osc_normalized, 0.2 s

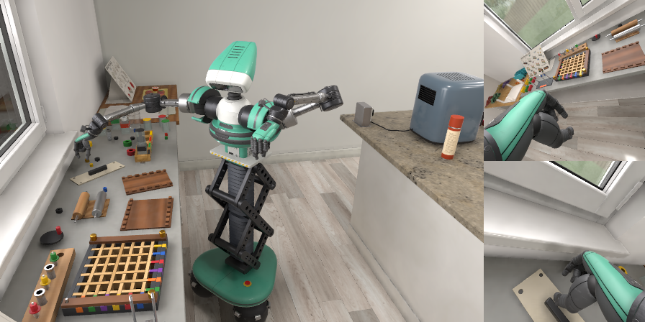R 561 -559 115, 18 7 -98, 36 -93 0, 22, tips 15 21 124, 15 72 125, 6 43 74, -10 40 66, -21 39 60. L 319 397 326, 0 0 -100, -99 16 0, 10, tips 15 -29 124, 15 -64 125, 7 -44 74, -10 -40 66, -22 -39 60. Base. Camera 1379 1208 962, -68 -58 -44, -65 76 -1

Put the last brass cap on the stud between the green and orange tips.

[-0.125, -0.219, 0.000, 0.014, -0.054, -0.246, 0.55, 0.000, 0.000, 0.000, 0.000, 0.000, 0.000, 0.000, 0.000, 0.000, 0.000, 0.000, 0.000, 0.000, 0.000, 0.000, 0.000, 0.000, 0.000, 0.000, 0.000, 0.000, 0.80, 0.000, 0.000, 0.000, 0.000, 0.000, 0.000, 0.000, 0.000, 0.000, 0.000, 0.000, 0.000, 0.000, 0.000, 0.000, 0.000, 0.000, 0.000]
